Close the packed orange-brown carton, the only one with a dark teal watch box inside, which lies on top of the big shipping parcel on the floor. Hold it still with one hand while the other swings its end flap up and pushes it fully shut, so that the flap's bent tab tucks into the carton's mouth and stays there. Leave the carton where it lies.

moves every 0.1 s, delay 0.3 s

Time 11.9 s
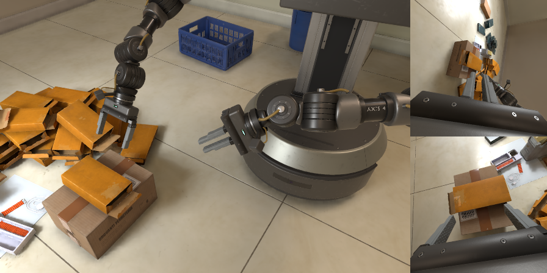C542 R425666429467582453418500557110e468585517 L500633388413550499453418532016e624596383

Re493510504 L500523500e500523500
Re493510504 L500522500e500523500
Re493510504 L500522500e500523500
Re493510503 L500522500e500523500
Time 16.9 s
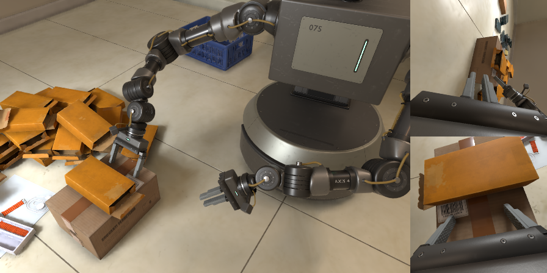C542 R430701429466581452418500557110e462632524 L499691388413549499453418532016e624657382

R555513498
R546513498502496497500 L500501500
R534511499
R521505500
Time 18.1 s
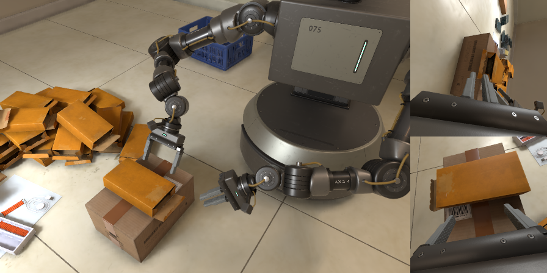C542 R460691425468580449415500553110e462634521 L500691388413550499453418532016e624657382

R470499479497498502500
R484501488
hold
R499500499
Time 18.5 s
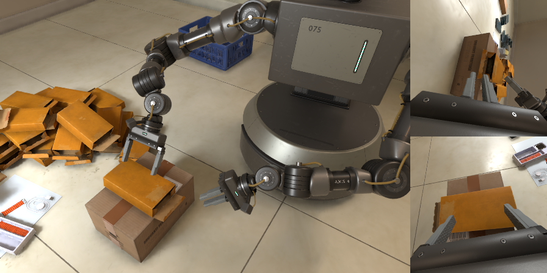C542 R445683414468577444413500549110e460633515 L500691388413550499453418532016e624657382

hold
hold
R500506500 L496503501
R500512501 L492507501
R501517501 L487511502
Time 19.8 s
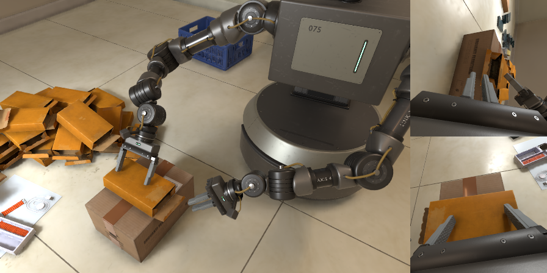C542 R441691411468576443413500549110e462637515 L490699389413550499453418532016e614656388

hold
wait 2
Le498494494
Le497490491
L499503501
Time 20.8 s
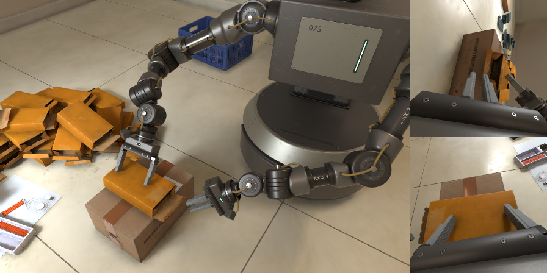C542 R441691411468575442413500549110e462637515 L489701390413549499453418532016e611653388

L491506505
L493501504
L495495504
L496490503
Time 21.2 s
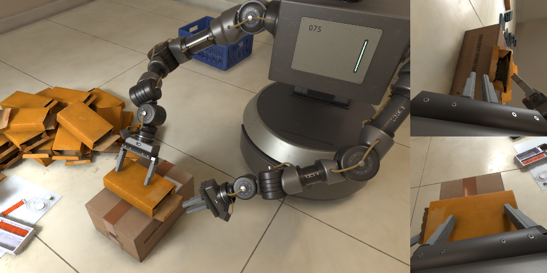C542 R441691411468575442413500549110e462637515 L485706392413549499453418532016e606653393

L495487504
L494488504
L493488504
L494488504
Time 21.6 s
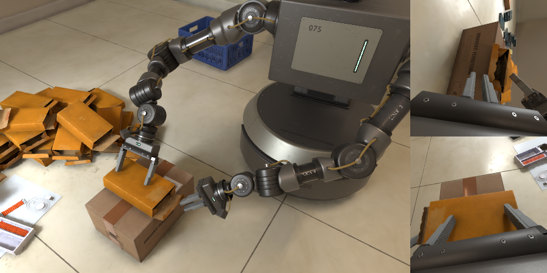C542 R441691411468575442413500549110e462637515 L483704393413550499453418532016e604652394

L496486502
L499486501
L499486501
L498488502
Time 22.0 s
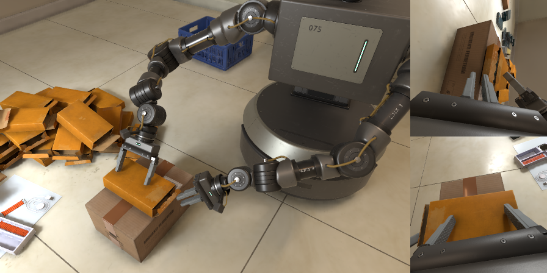C542 R441691411468575442413500549110e462637515 L481700395413550499453418532016e603651394

L495490503
L493493504
L492497505
L494502504
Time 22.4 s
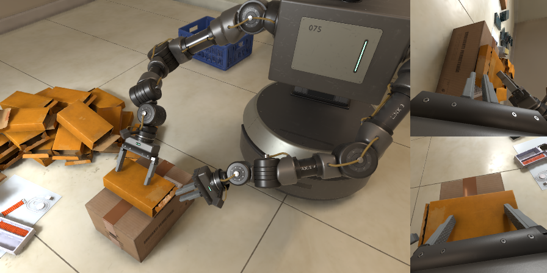C542 R441691411468575442413500549110e462637515 L480694395413550499453418532016e603650392

L496505502
L498506502
hold
L499502502
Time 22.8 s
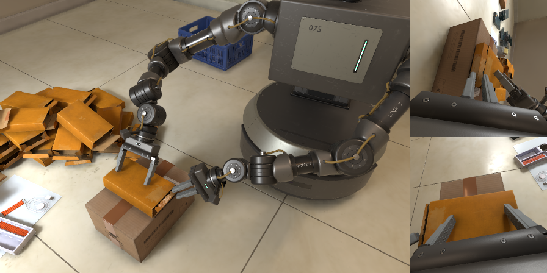C542 R441691411468575442413500549110e462637515 L478694397413549499453418532016e601648393

L498501502
L497500502
L497499501
L497497501
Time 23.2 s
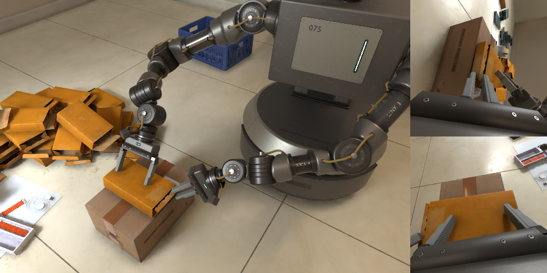C542 R441691411468575442413500549110e462637515 L477695398413549499453418532016e600648395

L496494502
L495493503e495493498
L494494505e493492499
L495497504e493492499
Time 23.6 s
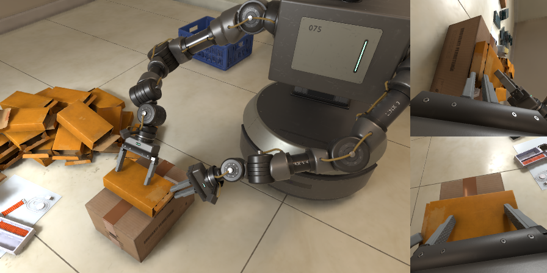C542 R441691411468575442413500549110e462637515 L476694398413550499453418532016e599648395

L497499503e495494499
hold
hold
hold
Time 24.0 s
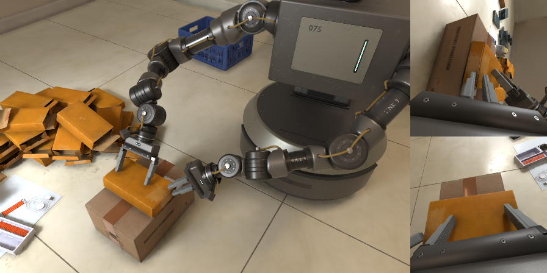C542 R441691411468575442413500549110e462638515 L474692399413550499452418532016e597645395

R501496500 L504496501
R503490502 L510492500500500500540
R512485509502501499500 L518486498500500500540
R523485518503502498500 L524482497500500500540
R535491526503503498500 L527481496500500500540
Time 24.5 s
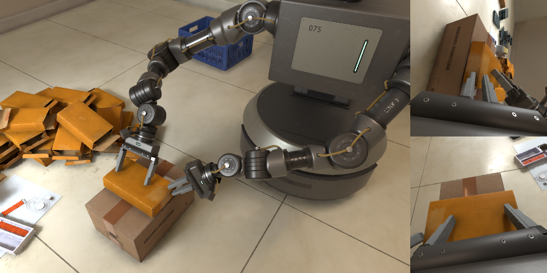C542 R441691411468575443413500549110e462637515 L474692400413550499452418532016e597644394

R541500531504504498500 L528481496500500500540
R538518529504504497500 L527481496500500500540
R531533523505504497500e511517509 L527481497500501500540
R519540515504504497500 L522484498501501500534
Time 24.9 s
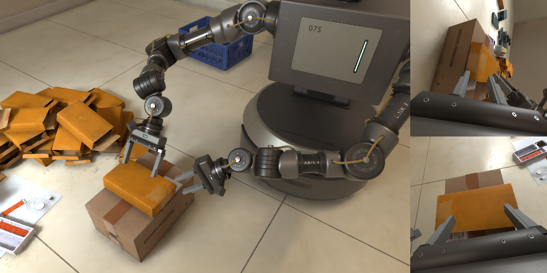C542 R449686417468577445414500551110e460633518 L483686399413550498452418533047e605646386

R509534507503503499500 L517488498
R502527503 L509494499500500500500
R500521501502500501500
R491512501 L500500500
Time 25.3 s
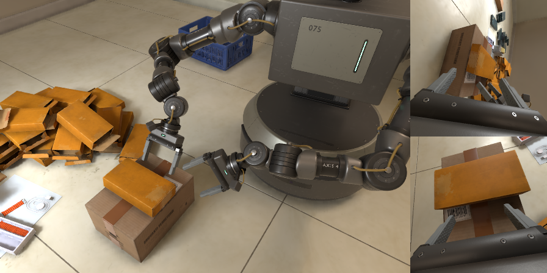C542 R461695426468581451417500555110e464637521 L493679398413550499452418533105e615646378

R480512502
R464513503502501502500
R454513505
R447513506
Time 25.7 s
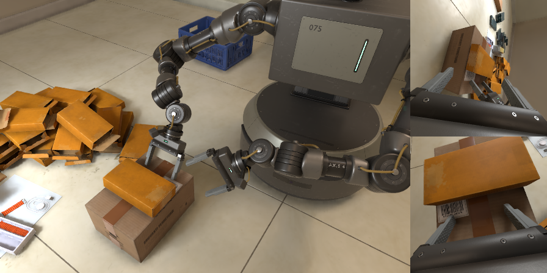C542 R461701426468582452417500556110e466640523 L495676397413550499453418533110e617646377

R445513507503503501500
R446513507
R449513507
R458513507
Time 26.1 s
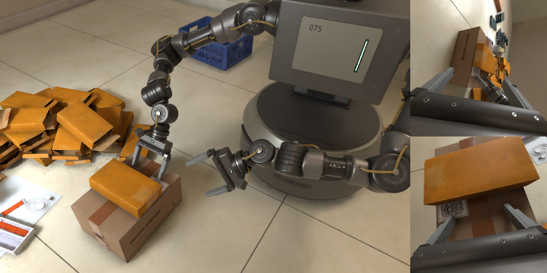C542 R447701426468581451416500555110e464636524 L495677397413550499453418533110e617646377

R469511506503504501500
R483505505503503500500
R491497505502503499500
R497486504
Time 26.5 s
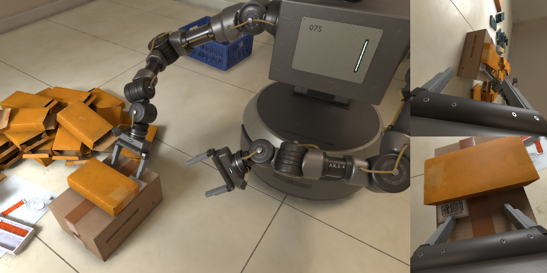C542 R429701428468581451417500555110e462633523 L495677397413550499453418533110e617646377

R500475504
R503464505
R506461508
R508459511e493470513
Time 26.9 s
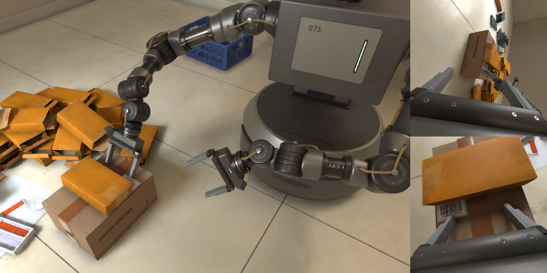C542 R425700429468582453418500557110e461631522 L495677397413550499452418533110e616646377

R510462513
R509470512
R507477510
R504488506
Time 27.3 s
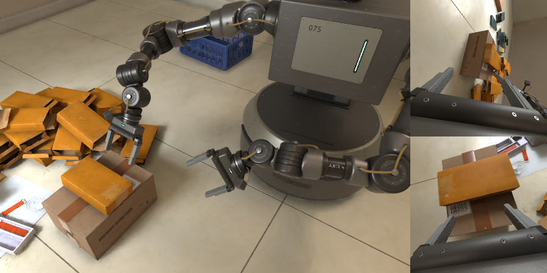C542 R427685432467582453418500558110e458620526 L495677397413550499452418533110e617646377

R502495502
hold
hold
hold
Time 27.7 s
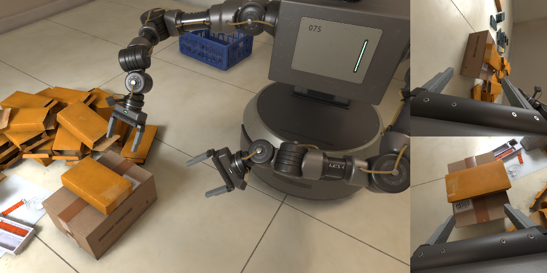C542 R430676436467582454418500558110e456610530 L495677397413550499452418533110e617646377

hold
hold
hold
hold
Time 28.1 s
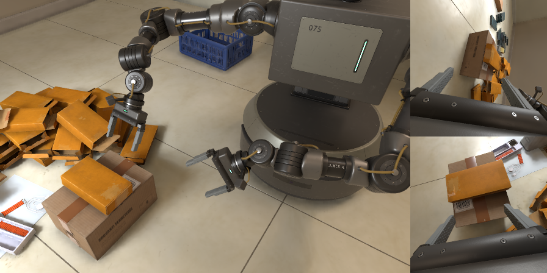C542 R430676436467582454418500558110e456610530 L495677397413550499452418533110e617646377

hold
hold
hold
hold
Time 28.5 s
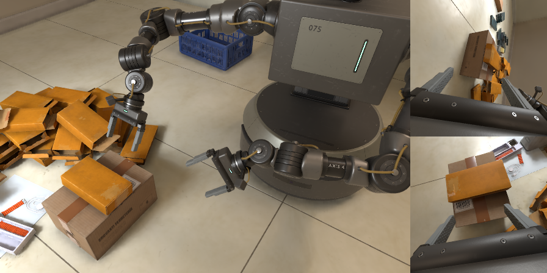C542 R430676436467582454418500558110e456610530 L495677397413550499452418533110e617646377

done
